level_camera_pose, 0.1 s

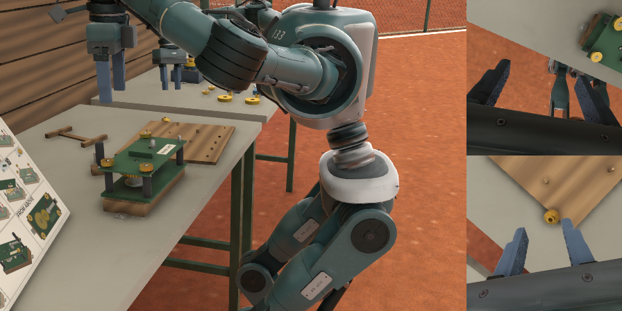R -196 433 1786, 6 97 -24, -70 -13 -70, 42. L -210 242 963, 0 100 0, 6 0 100, 80. Base. Camera 559, 1 35 94, 100 -2 0
R451608696506597476430487430042 L447560491500600500506500600080 B500500500

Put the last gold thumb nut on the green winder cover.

R450612697505595469420486441042
